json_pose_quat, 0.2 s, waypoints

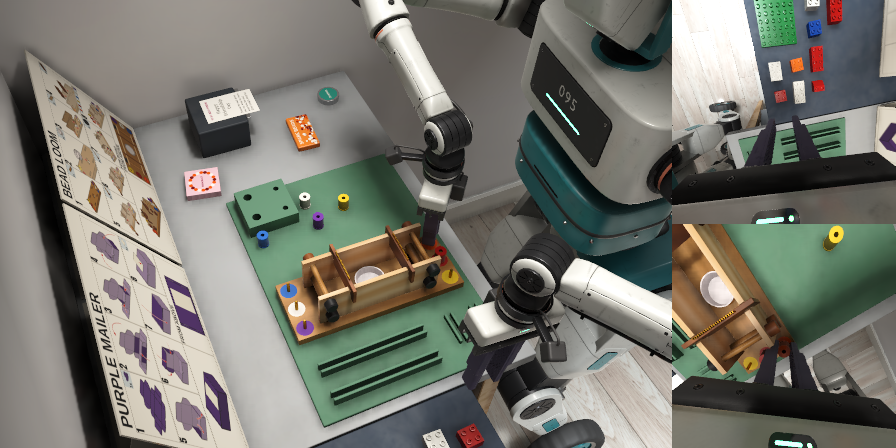R 319 -51 59, 1 0 -100, -60 -80 0, 20. L 395 286 157, 14 1 -99, 99 6 14, 31. Base. Camera 758 681 1114, -20 -60 -78, -95 32 0
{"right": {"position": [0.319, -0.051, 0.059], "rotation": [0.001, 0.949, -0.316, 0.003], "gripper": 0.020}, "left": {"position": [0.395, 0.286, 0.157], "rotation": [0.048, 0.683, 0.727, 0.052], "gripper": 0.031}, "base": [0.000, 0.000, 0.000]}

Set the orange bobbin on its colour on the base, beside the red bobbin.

{"right": {"position": [0.319, -0.051, 0.054], "gripper": 0.009}}
